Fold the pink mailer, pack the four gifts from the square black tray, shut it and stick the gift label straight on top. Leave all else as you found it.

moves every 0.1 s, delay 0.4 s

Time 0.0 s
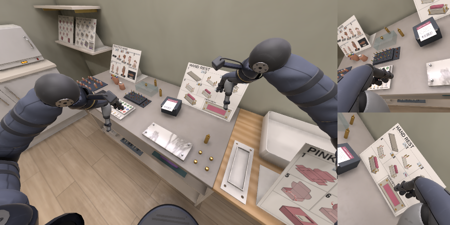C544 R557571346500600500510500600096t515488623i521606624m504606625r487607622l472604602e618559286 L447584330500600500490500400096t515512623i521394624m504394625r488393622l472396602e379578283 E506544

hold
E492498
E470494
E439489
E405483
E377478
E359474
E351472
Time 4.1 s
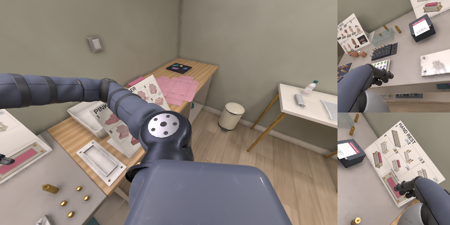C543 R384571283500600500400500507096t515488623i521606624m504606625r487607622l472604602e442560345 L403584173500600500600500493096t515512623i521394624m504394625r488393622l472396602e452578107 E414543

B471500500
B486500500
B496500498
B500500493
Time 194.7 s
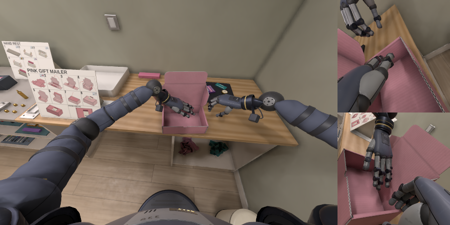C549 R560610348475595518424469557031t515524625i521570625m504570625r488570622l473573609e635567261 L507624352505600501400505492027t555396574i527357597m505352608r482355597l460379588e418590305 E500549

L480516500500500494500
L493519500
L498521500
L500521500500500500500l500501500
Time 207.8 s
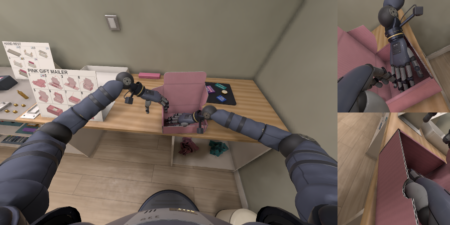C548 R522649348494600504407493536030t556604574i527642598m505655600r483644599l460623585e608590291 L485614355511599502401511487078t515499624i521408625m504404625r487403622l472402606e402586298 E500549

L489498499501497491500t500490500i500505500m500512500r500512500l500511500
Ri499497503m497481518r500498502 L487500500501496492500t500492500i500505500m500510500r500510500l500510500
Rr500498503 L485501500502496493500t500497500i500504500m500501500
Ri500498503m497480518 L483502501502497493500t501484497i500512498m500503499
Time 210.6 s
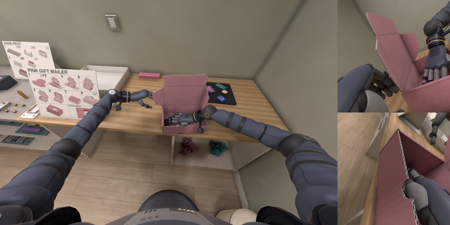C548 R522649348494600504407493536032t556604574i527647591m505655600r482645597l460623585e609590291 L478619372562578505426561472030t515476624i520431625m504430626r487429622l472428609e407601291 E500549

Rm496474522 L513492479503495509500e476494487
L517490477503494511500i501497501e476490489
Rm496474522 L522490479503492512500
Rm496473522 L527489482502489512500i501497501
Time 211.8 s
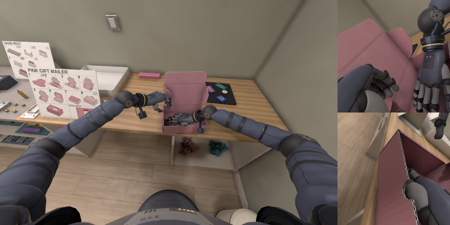C548 R522649349494600504407492536030t556604574i527643597m504654601r482645598l460623585e609590291 L500611359534591524426541447031t515476624i521428626m504430625r487431622l472428609e403596293 E500549

Rm497472522 L491502491499499501500l499498500
L479504470498502502500l499497500
L472504462497503503500r500501500l499499500
Rm498472522 L470503464496504504500r500501500
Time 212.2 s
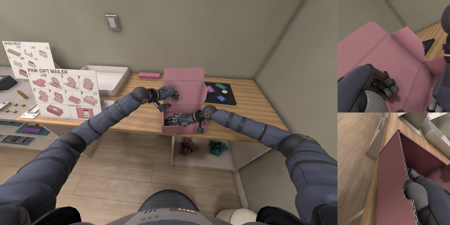C548 R522649349493600504407492536030t556604574i527643597m504654601r482645598l460623585e608590291 L508609368529592528434540437031t515476624i521430626m504429626r487430622l473430609e413597298 E500549

L474501470496503504500
L479499478496503503500
L488493488498501502500r500499500
L497486499502499500500l501500500
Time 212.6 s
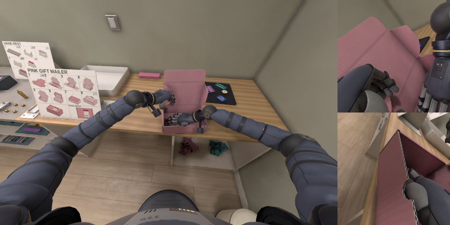C548 R522649349493600504407492536030t556604574i527643597m504654601r482645598l460623585e609590291 L499610356527593525431536437031t515476624i521430626m504430625r488430622l472427609e401597291 E500549

Rm498471522 L507475508506496498500
L512464513509494496500
L515457516512492495500
L515455517513491494500
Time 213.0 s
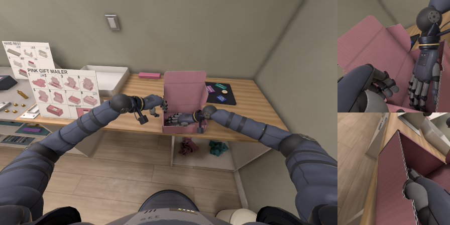C548 R522649349493600504407492536030t556604574i527643597m504654601r482645598l460623585e609590291 L491607347524595522429532438031t515476624i521430626m504430625r488430621l472427609e395594287 E500549

L514458516512492494500
L512464514510493495500
L509476510507496497500
hold
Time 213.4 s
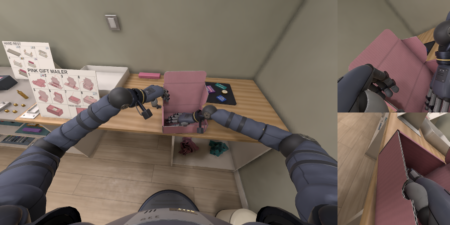C548 R522648349493600504407492536030t556604574i527643597m504653602r482645598l460623585e609590291 L496591352527588538437546437031t515476624i521430626m504430625r488429622l473427609e402594293 E500549

L501500503501499500500
Rm497472522
hold
hold
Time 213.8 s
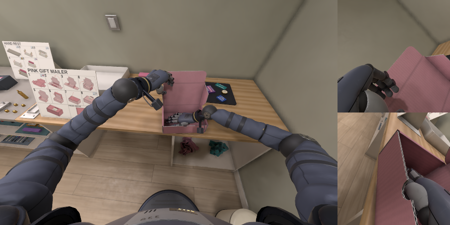C548 R522648349493600504407492536030t556604574i527643597m504653602r482645598l460623585e608590291 L501577357528581551445558439031t515476624i521430626m504430625r488429622l473427609e407594298 E500549

L500501502t506498501i500494500m500498500
Lt531483497i502474499m500484503r500494501l499499500
Lt549463484i503451490m500460502r498472501l496489499
Lt545446467i505442479m500432486r497450494l492475494
Lt517440456i504457477m500436476r496440480l489459483
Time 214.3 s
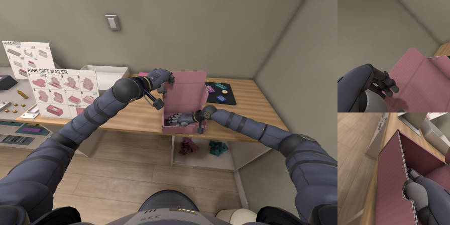C548 R522649349493600504407492536030t556604574i527643597m504654602r482645598l460623585e608590291 L501577357528581552446558439031t515476624i521430626m504430625r488429622l473427609e408594298 E500549

Lt491452462i502479485m500464481r497460481l491462477
Lt489474479i501493493m500489491r498481486l496479485
Lt494491491i501494493m500494493r499492492l499493493
Lt496497499r499493493l499497496
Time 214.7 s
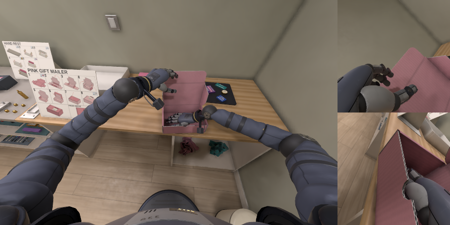C548 R522649349493600504407492536030t556604574i527643597m504654602r482645598l460623585e608590291 L501577357528581552446558439044t569433603i525373613m504375623r485390621l467409607e408594298 E500549

L503503507498500500500t496499501
L507506515496500500500
Rm498472522 L511509521494500500500
L513511524493501500500
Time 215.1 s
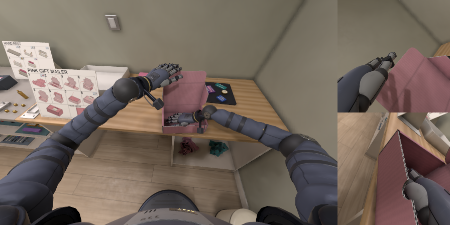C548 R522649349493600504407492536030t556604574i527643597m504654602r482645598l460623585e609590291 L501577357528581552446558439028t560397573i527359599m504350605r483359601l461380588e408594298 E500549

L511512520494500500500
L508514513496500499500
L506517506
L504519502
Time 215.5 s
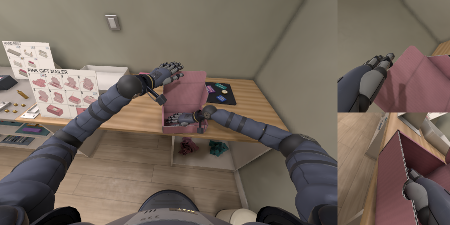C548 R522649349493600504407492536030t556604574i527643597m504654602r482645598l460623585e609590291 L504580363528584547446554436029t556396575i527357597m504347602r482355598l460377585e413593301 E500549

L503516495502500500500e498508493
L503514487504500501500
L502513479507500501500m501501501r501499499l500501501
L502515472510500501500l501501501
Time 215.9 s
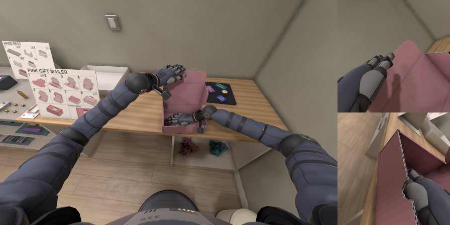C548 R522649349493600504407492536030t556604574i527643597m504654602r482645598l460623585e609590291 L507586367529586542446551433030t556396575i527357596m504347602r482355598l460377585e415595301 E500549

L501515475510500501500l501501501
L501515484508500501500m502502503r501502502
L501516493506500501500l500501501
L501517499504500501500r500502502l500500501
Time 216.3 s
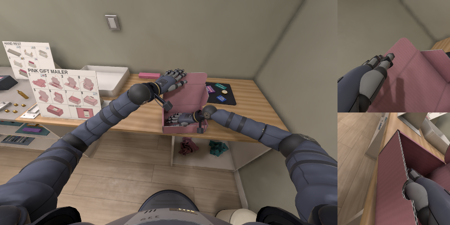C548 R522649349494600504407492536030t556604574i527643597m504654602r482645598l460623585e609590291 L508589360529581551446558439031t556396575i527357596m503345599r482352594l460377584e413602295 E500549

L500519502503500501500m501504506r501504504l500502503
L500522504502499501500i499501501m501505507
L500525504501499502500i499501502m501507508l500502503
L500529504500499502500m501509510r500504504
